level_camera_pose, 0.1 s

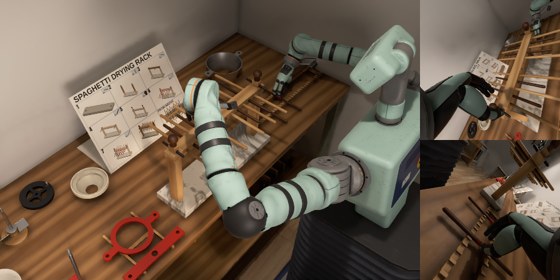R 290 1205 1433, -7 99 -8, -67 -10 -73, 17, tips 13 24 104, 18 54 105, 3 55 106. L -35 864 902, 0 100 0, 33 0 -94, 35, tips 12 -16 105, 18 -63 105, 4 -63 105. Base. Camera 1250, 0 72 70, 100 -1 0
R573801608493599492433490427017t500500500i500500500m500500500 L491716475500600500533500406035t500500500i500500500m500500500 B500500500

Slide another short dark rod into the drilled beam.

R573805608493599492433490427017t499500500 L491716475500600500533500406034t500501500i500499500m499500501
